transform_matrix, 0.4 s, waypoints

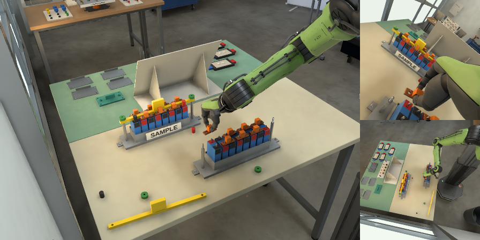R 292 -450 184, 2 -6 -100, 24 -97 6, 2, tips 15 34 124, 16 59 125, 7 45 62, -10 43 56. Base. Camera 634 364 879, -22 -77 -60, -95 31 -4
matrix: 0.970 0.243 0.017 0.292 0.244 -0.968 -0.059 -0.450 0.002 0.062 -0.998 0.184; gripper: 0.002; thumb: 0.015 0.034 0.124; index: 0.016 0.059 0.125; middle: 0.007 0.045 0.062; ring: -0.010 0.043 0.056
base: 0.000 0.000 0.000

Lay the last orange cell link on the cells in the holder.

matrix: 0.989 0.150 0.012 0.268 0.150 -0.986 -0.074 -0.456 0.001 0.075 -0.997 0.183; gripper: 0.000; thumb: 0.017 0.049 0.118; index: 0.019 0.044 0.119; ring: -0.010 0.043 0.055
base: 0.000 0.000 0.001
